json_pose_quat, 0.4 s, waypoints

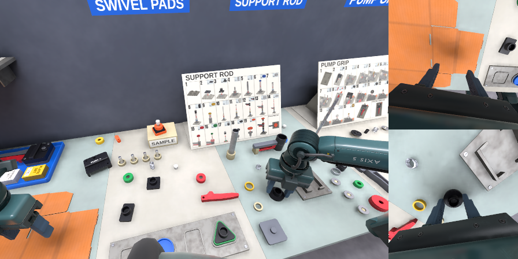R 343 -351 22, -1 -1 -100, -50 -87 1, 44. L 342 301 111, 0 1 -100, -18 -98 -1, 64. Base. Camera 112 -20 538, 74 -18 -65, -23 -97 0
{"right": {"position": [0.343, -0.351, 0.022], "rotation": [0.004, 0.966, -0.259, -0.002], "gripper": 0.044}, "left": {"position": [0.342, 0.301, 0.111], "rotation": [0.003, -0.996, 0.088, -0.002], "gripper": 0.064}, "base": [0.000, 0.000, 0.000]}

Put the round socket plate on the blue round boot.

{"right": {"position": [0.343, -0.351, 0.023], "gripper": 0.014}}
